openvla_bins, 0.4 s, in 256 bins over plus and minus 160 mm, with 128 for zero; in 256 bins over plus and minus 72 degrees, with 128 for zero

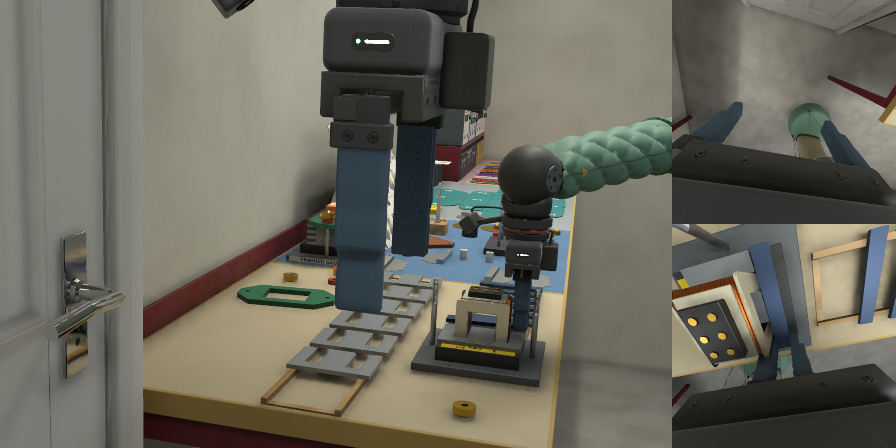R 268 137 1246, -2 98 19, 27 -18 95, 18. L 27 16 443, -4 98 19, 27 -18 95, 110. Base. Camera 422, 4 -98 -19

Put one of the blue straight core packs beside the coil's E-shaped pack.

128 131 126 128 128 128 0 128 128 128 128 128 128 255 128 128 128
